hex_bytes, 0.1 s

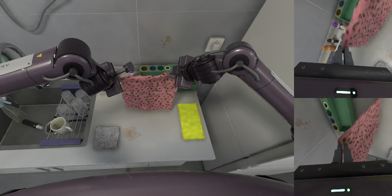R 107 440 419, -33 73 60, -17 58 -80, 4. L -121 439 389, 8 75 66, 36 60 -72, 4. Base. Camera 723, 0 83 56, 100 0 0

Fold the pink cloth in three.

80D7B87D9828804804F4183F7A68088397FA8A7F29800800800
